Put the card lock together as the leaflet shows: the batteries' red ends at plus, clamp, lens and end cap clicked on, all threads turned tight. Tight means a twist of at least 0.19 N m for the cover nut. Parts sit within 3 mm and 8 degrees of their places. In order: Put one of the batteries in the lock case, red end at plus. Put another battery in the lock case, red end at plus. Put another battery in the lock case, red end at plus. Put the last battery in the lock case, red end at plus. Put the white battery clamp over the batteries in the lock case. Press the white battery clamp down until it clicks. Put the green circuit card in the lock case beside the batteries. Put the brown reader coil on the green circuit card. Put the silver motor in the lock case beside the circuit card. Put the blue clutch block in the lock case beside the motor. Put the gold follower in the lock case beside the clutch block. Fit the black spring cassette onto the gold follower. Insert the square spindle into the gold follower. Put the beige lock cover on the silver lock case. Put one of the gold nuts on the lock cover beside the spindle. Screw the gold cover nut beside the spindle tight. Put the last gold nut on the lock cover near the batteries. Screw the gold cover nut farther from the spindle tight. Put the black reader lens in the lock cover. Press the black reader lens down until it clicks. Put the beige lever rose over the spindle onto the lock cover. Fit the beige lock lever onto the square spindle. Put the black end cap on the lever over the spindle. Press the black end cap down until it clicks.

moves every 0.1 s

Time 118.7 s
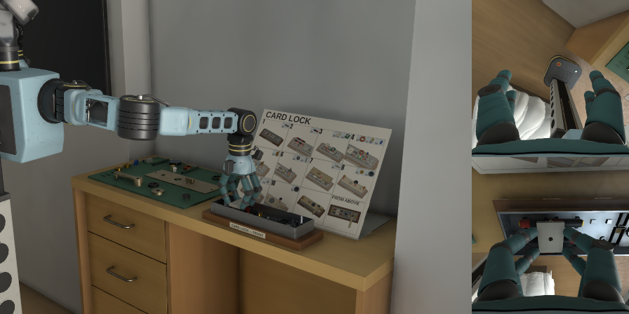C516 R498640624500600501575501434036t519474631i519527631m481527631r481474631e440573576 L310591746500600500598500482112t519566631i519434631m481434631r481566631e241566734

R499502500
R499502500
R499501500
R499501500
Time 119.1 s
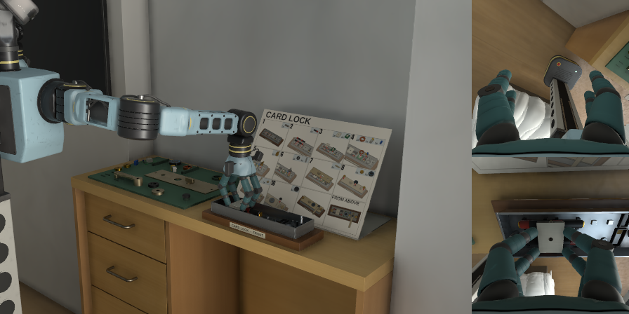C516 R498640624500600501575500434036t519474631i519527631m481527631r481474631e440573576 L310591746500600500598500482112t519566631i519434631m481434631r481566631e241566734

R498501500
hold
R498501499
R499501499
R500502499
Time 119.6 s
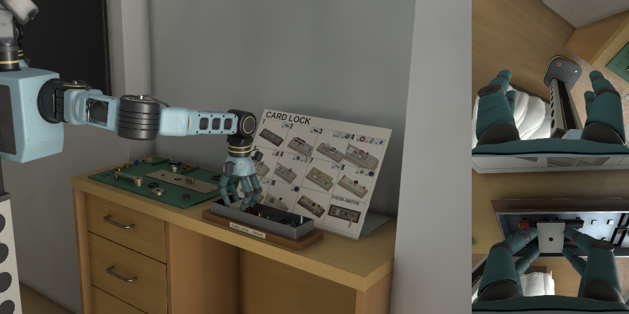C516 R498640624500600501575500434036t519475631i519527631m481527631r481474631e440573576 L310591746500600500598500482112t519566631i519434631m481434631r481566631e241566734

hold
R500502500
hold
R499500501
